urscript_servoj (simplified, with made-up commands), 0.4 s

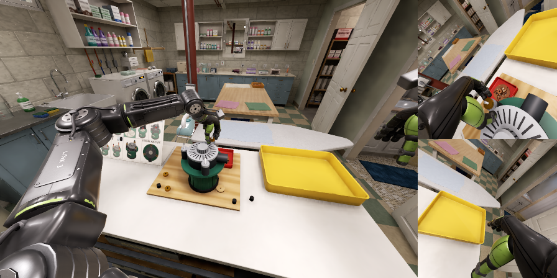R joints 119 44 -93 84 -96 81 -137, 576 -239 1210, -1 0 -100, 100 -4 -1, 96, tips 15 -12 123, 21 106 124, 4 106 125, -13 107 122, -28 104 102. L joints 107 55 -99 93 80 -63 35, 576 276 1078, -1 0 -100, -99 13 1, 33, tips 15 -23 124, 23 -70 125, 7 -71 125, -10 -40 65, -22 -40 57. Torso joints 434. Base. Camera 102 42 1423, 74 39 -55, 47 -88 0
right: servoj([2.0720, 0.7606, -1.6312, 1.4618, -1.6733, 1.4190, -2.3992])
right: rq_move(0)
right: set_thumb([0.015, -0.012, 0.123])
right: set_index([0.021, 0.106, 0.124])
right: set_middle([0.004, 0.106, 0.125])
right: set_ring([-0.013, 0.107, 0.122])
right: set_little([-0.028, 0.104, 0.102])
left: servoj([1.8754, 0.9552, -1.7344, 1.6223, 1.4016, -1.1034, 0.6036])
left: rq_move(169)
left: set_thumb([0.015, -0.023, 0.124])
left: set_index([0.023, -0.070, 0.125])
left: set_middle([0.007, -0.071, 0.125])
left: set_ring([-0.010, -0.040, 0.065])
left: set_little([-0.022, -0.040, 0.057])
set_torso([0.434])
set_base([0.000, 0.000, 0.0000])

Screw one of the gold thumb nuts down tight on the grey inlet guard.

right: servoj([2.0694, 0.7580, -1.6320, 1.4566, -1.6739, 1.4166, -2.4015])
left: servoj([1.9261, 0.7445, -1.8308, 1.5926, 1.1875, -1.5224, 1.5153])
left: rq_move(160)
left: set_thumb([0.019, -0.020, 0.125])
left: set_index([0.023, -0.071, 0.125])
left: set_middle([0.006, -0.071, 0.125])
left: set_little([-0.022, -0.040, 0.059])
set_base([0.000, 0.000, -0.0002])
